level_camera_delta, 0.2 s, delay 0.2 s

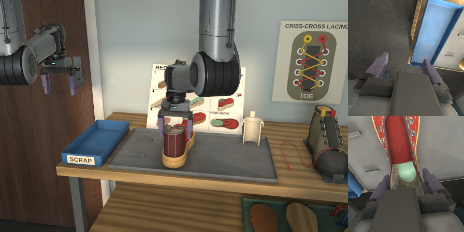R 6 446 1018, -1 100 0, 99 1 -17, 88. L -424 322 1135, 0 100 0, 99 0 -17, 94. Base. Camera 548, 0 35 94, 100 0 0

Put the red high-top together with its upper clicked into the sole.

R507479542500500500460 L500500500 B500500500
